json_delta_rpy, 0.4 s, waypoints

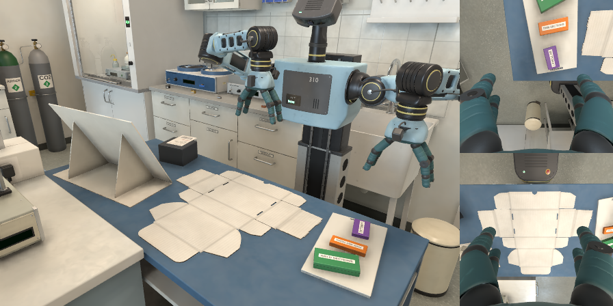R 411 12 1150, 0 -1 -100, -1 100 -1, 112, tips 19 -66 131, 19 66 131, -19 66 131, -19 -66 131. L 387 418 1080, 0 0 -100, 0 -100 0, 112, tips 19 66 131, 19 -66 131, -19 -66 131, -19 66 131. Base. Camera 1176 582 1407, -69 -62 -38, -67 74 1

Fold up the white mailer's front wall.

{"right": {"position": {"x": -22.3, "y": -7.5, "z": -95.3}, "rotation": {"roll": -14.0, "pitch": -2.5, "yaw": 47.1}}, "left": {"position": {"x": 0.1, "y": 0.1, "z": -0.1}, "rotation": {"roll": 0.1, "pitch": -0.1, "yaw": 0.0}}, "base": {"forward": 0.0, "left": -0.1, "turn_left": 0.0}}
